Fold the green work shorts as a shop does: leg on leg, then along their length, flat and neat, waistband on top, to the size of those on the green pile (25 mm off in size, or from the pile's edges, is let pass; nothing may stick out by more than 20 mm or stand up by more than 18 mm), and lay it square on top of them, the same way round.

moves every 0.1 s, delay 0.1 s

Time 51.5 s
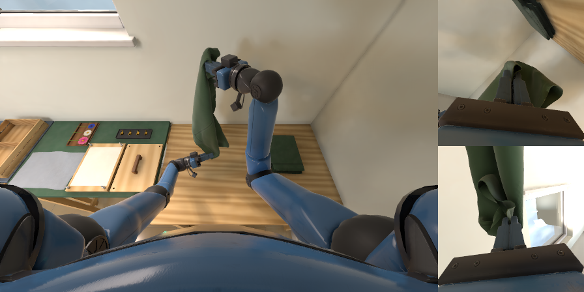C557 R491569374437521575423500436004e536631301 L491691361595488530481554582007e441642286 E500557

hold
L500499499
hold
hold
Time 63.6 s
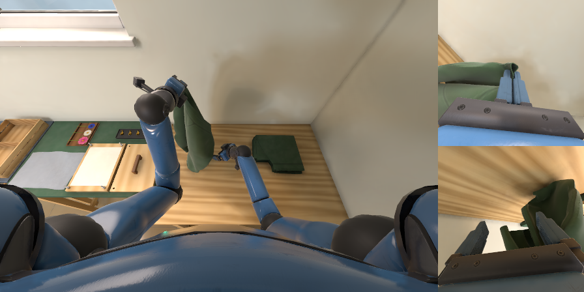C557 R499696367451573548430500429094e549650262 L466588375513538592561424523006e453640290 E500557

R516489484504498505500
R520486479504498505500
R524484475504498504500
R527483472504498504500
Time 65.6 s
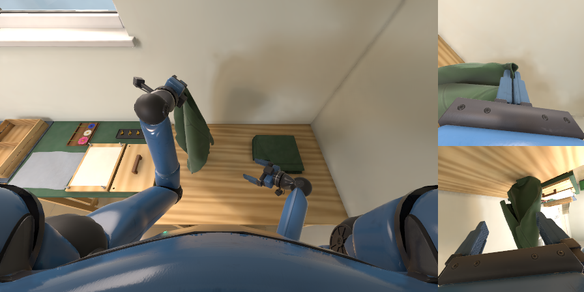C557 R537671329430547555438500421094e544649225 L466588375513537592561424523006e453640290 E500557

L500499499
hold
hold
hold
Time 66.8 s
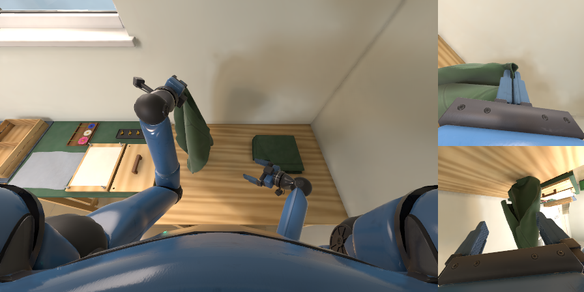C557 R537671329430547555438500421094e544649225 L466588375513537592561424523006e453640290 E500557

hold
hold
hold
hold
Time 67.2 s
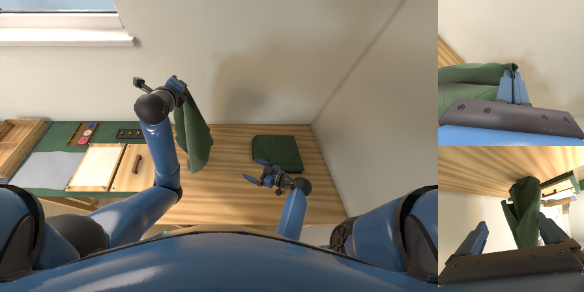C557 R537671329430547555438500421094e544649225 L466588375513537592561424523006e453640290 E500557

hold
hold
hold
hold
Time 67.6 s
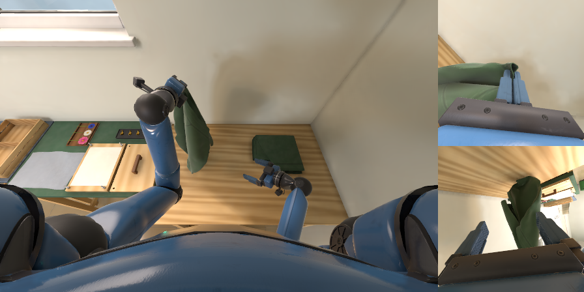C557 R537671329430547554438500421094e544649225 L466588375513537592561424523006e453640290 E500557

hold
hold
hold
hold
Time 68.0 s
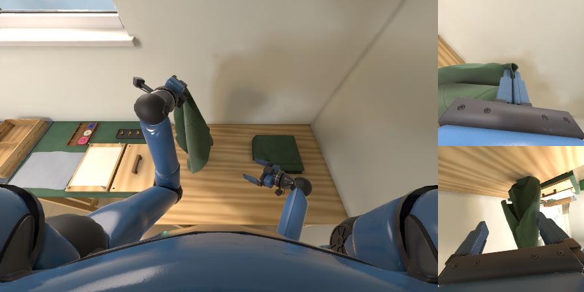C557 R537671329430547555438500421094e544649225 L466588375513537592561424523006e453640290 E500557

hold
hold
hold
hold
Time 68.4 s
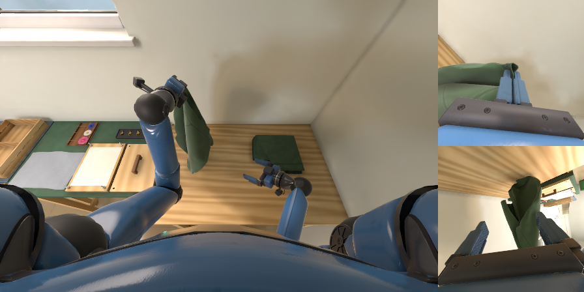C557 R537671329430547555438500421094e544649225 L466588375513537592561424523006e453640290 E500557

hold
hold
hold
hold
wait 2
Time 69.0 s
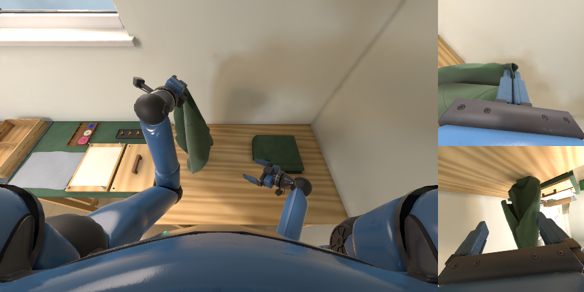C557 R537671329430547555438500421094e544649225 L466588375513537592561424523006e453640290 E500557

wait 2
R500499500500498501500 L502498498500505500500
R500498502500496502500 L505498497501510499500
R500497504501495502500 L505498496501511499500
R499496504501495502500 L505498496500511499500
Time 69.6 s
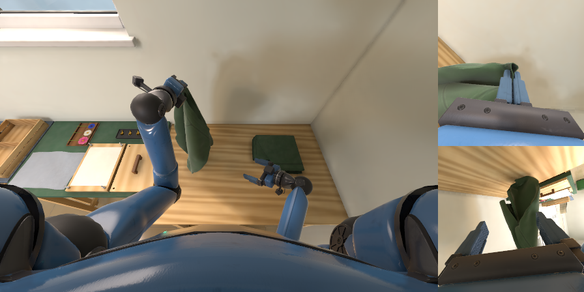C557 R537671330427545552442499419094e545650228 L467588374522537590562423516006e450640291 E500557

R499496504501496502500 L506497496500511498500
R500496505501496502500 L507497495501511498500
R500496506501496502500 L507497494501512499500
R500496506501495502500 L506497494501512499500
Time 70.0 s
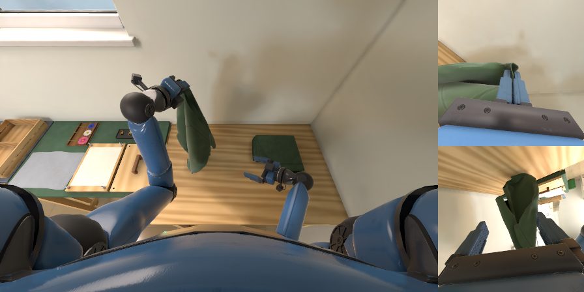C557 R537669332423543548446499416094e547651232 L470587372535536586562422507006e448640291 E500557

R500495506501495502500 L506497494501511498500
R500495506501496502500 L507497494501511498500
R500495506501496502500 L507497493501511499500
R500495507501495502500 L507497493500512499500
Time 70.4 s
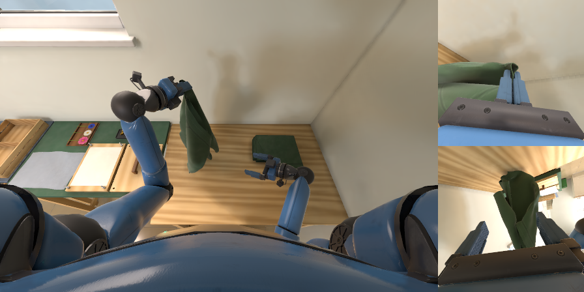C557 R537667335418539543453498412094e550652239 L473586369552534578561421494006e443639292 E500557

R500495507501495502500 L507497493500512499500
R500495507501496502500 L507497493501511499500
R500495507501496502500 L507497493501511498500
R500495507501495502500 L507496492501511498500
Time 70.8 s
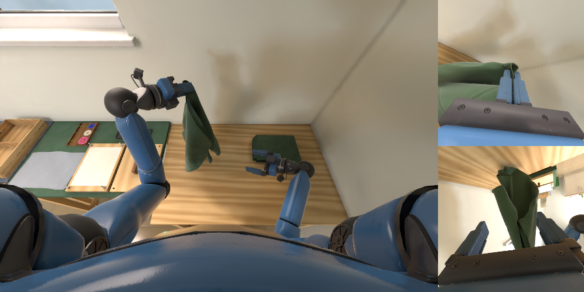C557 R537665338414536537459498409094e553652245 L476585366565533569558420483006e441638293 E500557

R500495507501495502500 L507496492501512499500
R500495507501496502500 L507497493500512499500
R500495506501496502500 L506497493500511498500
R500495506501495502500 L506497493501511498500
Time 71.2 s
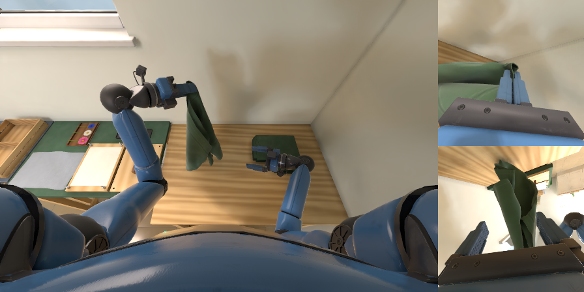C557 R537663341411533532466499406094e556652251 L479584363577531556552419473006e439637295 E500557

R500495506501495502500 L506497493501511499500
R500496505501496502500 L506497493501511499500
R500496505501496503500 L505497493501512499500
R500496505501496502500 L504497493500512498500
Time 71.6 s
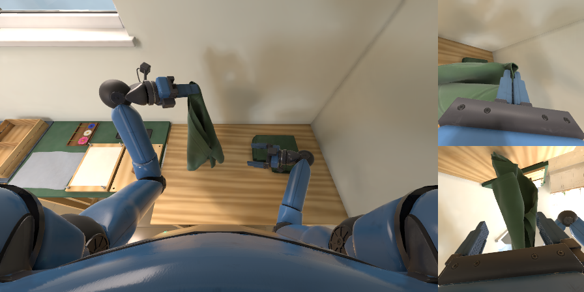C557 R537662344408530526472499404094e558651255 L481583361585529545546419465006e438636296 E500557

R500497504501496502500 L504497494500511498500
R500497503501495502500 L504498494501511499500
R500497502501495502500 L503498494501511499500
R500497501501496502500 L503498495501511498500
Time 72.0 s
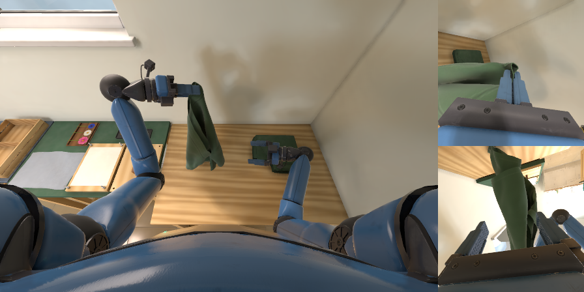C557 R537660346405526519480500402094e561650262 L483582358592527527537418456006e436634300 E500557

L502498497500507499500
R500499500
hold
hold
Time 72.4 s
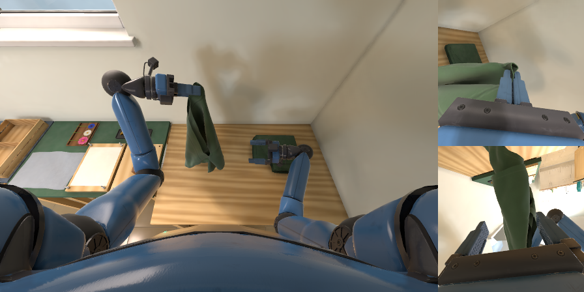C557 R537660346404524517482500402094e561650263 L484582357595526520532418453006e436632301 E500557

hold
hold
hold
hold
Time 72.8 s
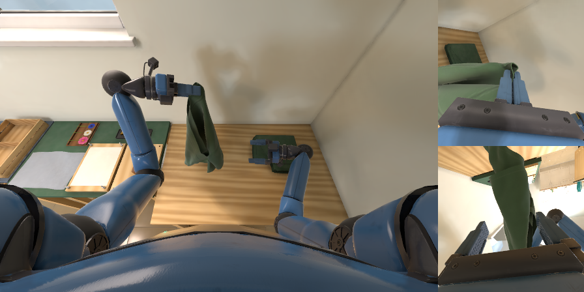C557 R537660346405524517482500402094e561650263 L484582357594526520532418453006e436633301 E500557

hold
hold
hold
hold
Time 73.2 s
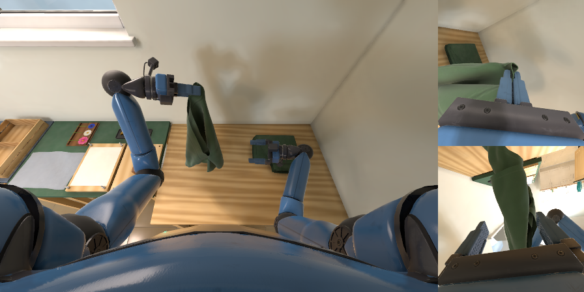C557 R537660346405524517482500402094e561650263 L484582357594526520532418453006e436633301 E500557

hold
hold
hold
hold
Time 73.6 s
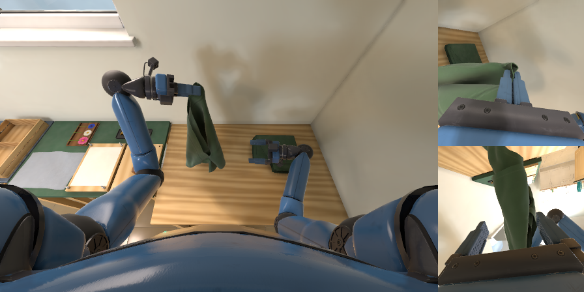C557 R537660346405524517482500402094e561650263 L484582357594526520532418453006e436633301 E500557

hold
hold
hold
hold
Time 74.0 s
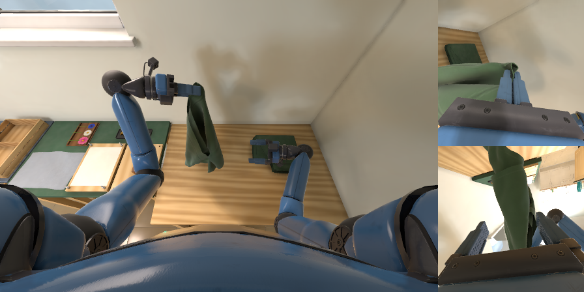C557 R537660346405524517482500402094e561650263 L484582357594526520532418453006e436633301 E500557

hold
hold
hold
hold
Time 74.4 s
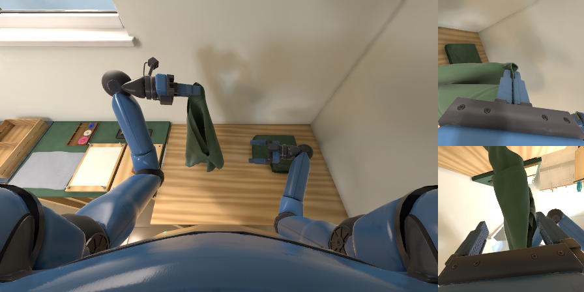C557 R537660346405524517482500402094e561650263 L484582357594526520532418453006e436633301 E500557

hold
hold
hold
hold
R492493495500500499494
